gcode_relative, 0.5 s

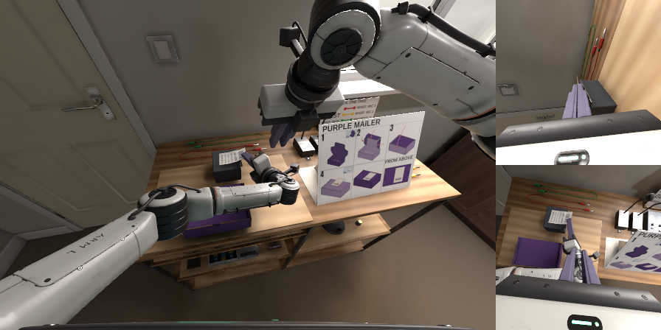R 475 -74 308, 41 8 -91, 19 -98 0, 15. L 627 10 112, 84 45 -29, -14 -34 -93, 0. Base. Head 0 47. Camera 150 0 570, 68 0 -73, 0 -100 0

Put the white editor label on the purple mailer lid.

T2 G91 G1 X-21.4 Y7.6 Z49.3 A-1.2 B-2.7 C-21.4 S0.1
